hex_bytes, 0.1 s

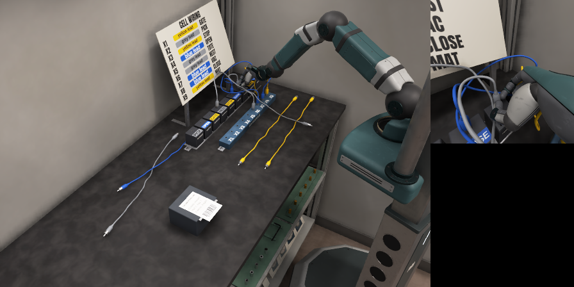R 104 950 1586, -62 78 5, 2 -4 100, 2, tips 20 32 108, 18 54 110, 7 46 63. Base. Camera 1027, 0 63 77, 100 0 0

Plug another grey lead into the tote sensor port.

8057FF7FA8058007F0FFF800800800800800800800800800800800800
